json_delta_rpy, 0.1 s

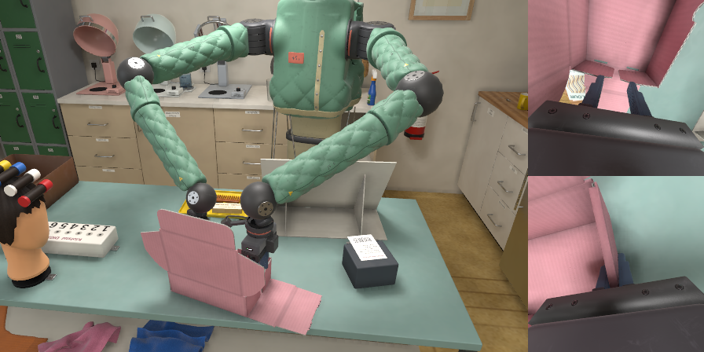R 893 -180 901, 46 -6 -88, -12 -99 1, 9. L 923 51 977, 0 0 -100, -99 11 0, 42. Base. Camera 1653 296 1638, -85 -27 -45, -30 95 0

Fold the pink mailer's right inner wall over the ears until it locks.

{"right": {"position": {"x": 0.0, "y": 0.3, "z": 0.0}, "grip": 0.08}, "left": {"position": {"x": -0.4, "y": -0.2, "z": -2.3}}}
